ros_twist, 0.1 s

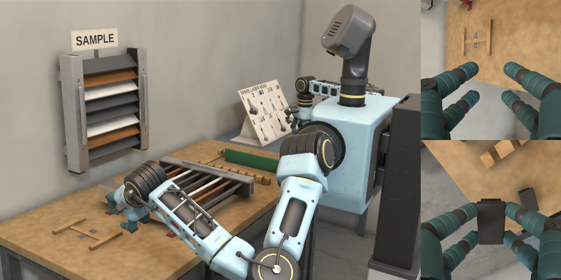R 404 -631 138, 1 0 -100, 82 -57 1, 23, tips 18 -19 130, 19 20 131, -19 20 131, -19 -20 131. L 455 384 192, 65 -40 -65, -71 -1 -70, 26, tips 19 21 131, 19 -21 131, -19 -21 131, -19 21 131. Base. Camera -264 1153 694, 51 -81 -29, -85 -53 1

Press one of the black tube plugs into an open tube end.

right_twist: {linear: {x: 0.000, y: 0.000, z: 0.000}, angular: {x: 0.00, y: 0.00, z: 0.00}}
right_gripper: {position: 0.009}
right_thumb: {thumb_x: 0.000, thumb_y: 0.000, thumb_z: 0.000}
right_index: {index_x: 0.000, index_y: 0.000, index_z: 0.000}
right_middle: {middle_x: 0.000, middle_y: 0.000, middle_z: 0.000}
right_ring: {ring_x: 0.000, ring_y: 0.000, ring_z: 0.000}
left_twist: {linear: {x: 0.000, y: 0.000, z: 0.000}, angular: {x: 0.00, y: 0.00, z: 0.00}}
left_gripper: {position: 0.026}
left_thumb: {thumb_x: 0.000, thumb_y: 0.000, thumb_z: 0.000}
left_index: {index_x: 0.000, index_y: 0.000, index_z: 0.000}
left_middle: {middle_x: 0.000, middle_y: 0.000, middle_z: 0.000}
left_ring: {ring_x: 0.000, ring_y: 0.000, ring_z: 0.000}
cmd_vel: {linear: {x: -0.097, y: 0.046}, angular: {z: -0.16}}
